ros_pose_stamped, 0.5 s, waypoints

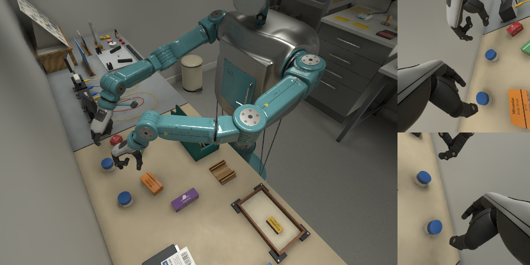R 712 -108 187, 15 -21 -97, 83 56 0, 30, tips 15 15 125, 15 78 125, 6 43 74. L 680 82 194, 8 14 -99, -79 61 2, 30, tips 15 -15 124, 15 -78 125, 6 -43 74. Base. Camera 710 560 835, -37 -55 -74, -83 56 0
right_pose: {position: {x: 0.7125, y: -0.1079, z: 0.1868}, orientation: {x: 0.467, y: 0.875, z: -0.060, w: 0.116}}
right_gripper: {position: 0.0301}
right_thumb: {thumb_x: 0.0149, thumb_y: 0.0153, thumb_z: 0.1246}
right_index: {index_x: 0.0151, index_y: 0.0776, index_z: 0.1254}
right_middle: {middle_x: 0.0063, middle_y: 0.0432, middle_z: 0.0738}
left_pose: {position: {x: 0.6798, y: 0.0821, z: 0.1943}, orientation: {x: -0.439, y: 0.895, z: 0.045, w: 0.068}}
left_gripper: {position: 0.0299}
left_thumb: {thumb_x: 0.0151, thumb_y: -0.0155, thumb_z: 0.1244}
left_index: {index_x: 0.0151, index_y: -0.0777, index_z: 0.1251}
left_middle: {middle_x: 0.0061, middle_y: -0.0432, middle_z: 0.0742}
base: {forward: 0.0000, left: 0.0000, turn_left: 0.000}

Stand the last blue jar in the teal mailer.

right_pose: {position: {x: 0.7123, y: -0.1070, z: 0.1872}, orientation: {x: 0.467, y: 0.875, z: -0.060, w: 0.116}}
right_gripper: {position: 0.0299}
right_thumb: {thumb_x: 0.0150, thumb_y: 0.0152, thumb_z: 0.1245}
right_index: {index_x: 0.0152, index_y: 0.0778, index_z: 0.1254}
right_middle: {middle_x: 0.0063, middle_y: 0.0435, middle_z: 0.0735}
left_pose: {position: {x: 0.7058, y: 0.0972, z: 0.1852}, orientation: {x: -0.466, y: 0.875, z: 0.063, w: 0.114}}
left_gripper: {position: 0.0303}
left_thumb: {thumb_x: 0.0150, thumb_y: -0.0154, thumb_z: 0.1244}
left_index: {index_x: 0.0152, index_y: -0.0775, index_z: 0.1251}
left_middle: {middle_x: 0.0061, middle_y: -0.0432, middle_z: 0.0743}
